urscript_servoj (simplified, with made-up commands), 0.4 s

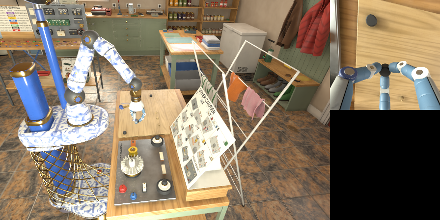R joints -29 20 -47 125 22 44 -103, 410 -72 74, 0 1 -100, 34 94 1, 16, tips 0 -16 146, 14 8 146, -14 8 146. Torso joints 528. Base. Camera 389 -1097 837, 16 82 -56, 99 -16 4
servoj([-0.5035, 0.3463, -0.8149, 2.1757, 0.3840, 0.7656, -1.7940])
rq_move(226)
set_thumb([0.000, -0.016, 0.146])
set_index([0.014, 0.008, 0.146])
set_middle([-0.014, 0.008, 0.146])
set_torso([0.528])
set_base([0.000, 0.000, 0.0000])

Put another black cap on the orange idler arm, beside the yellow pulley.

servoj([-0.2152, 0.3997, -0.8488, 2.1166, 0.4241, 0.8024, -2.1088])
rq_move(253)
set_thumb([0.000, -0.006, 0.141])
set_index([0.002, 0.000, 0.139])
set_middle([-0.001, 0.001, 0.139])
